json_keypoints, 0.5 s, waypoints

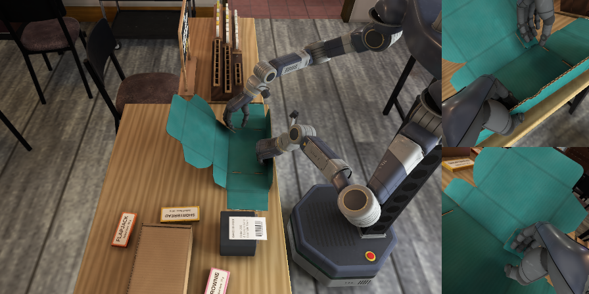R 565 -133 852, -4 24 -97, 99 17 0, 30, tips 15 24 124, 21 69 125, 4 70 125, -13 70 121, -28 72 109. L 462 6 823, -12 -21 -97, -97 22 7, 0, tips 16 -33 123, 21 -45 124, 3 -45 124, -11 -44 120, -27 -49 109. Base. Camera 667 824 1843, -2 -65 -76, -100 3 0
{"right": {"points": [570.2, -161.6, 968.1, 540.6, -137.6, 851.6, 589.8, -129.0, 851.6], "thumb": [15.1, 24.4, 124.4], "index": [20.8, 69.1, 125.1], "middle": [4.2, 69.6, 125.0], "ring": [-12.6, 70.2, 121.4], "little": [-27.6, 72.3, 108.9]}, "left": {"points": [476.4, 30.5, 939.8, 452.4, 7.8, 824.0, 471.8, 3.4, 822.5], "thumb": [15.5, -33.0, 123.1], "index": [20.7, -45.4, 123.9], "middle": [3.2, -44.7, 124.0], "ring": [-11.3, -43.7, 119.9], "little": [-27.4, -49.1, 108.8]}, "base": [0.0, 0.0, 0.000]}

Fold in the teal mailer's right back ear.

{"right": {"points": [539.8, -196.8, 1032.9, 508.5, -178.4, 915.8, 556.3, -162.6, 916.4], "thumb": [14.7, 23.8, 124.6], "index": [21.0, 69.0, 125.2], "middle": [4.3, 69.3, 124.9], "ring": [-12.6, 70.3, 121.4], "little": [-27.5, 73.0, 108.9]}, "left": {"points": [474.7, 30.0, 929.0, 448.8, 7.9, 813.5, 468.2, 3.5, 811.7], "thumb": [20.2, -71.3, 103.3], "index": [18.2, -25.8, 113.6], "middle": [5.8, -34.9, 118.6], "ring": [-11.2, -43.3, 119.7], "little": [-27.1, -49.7, 108.7]}}
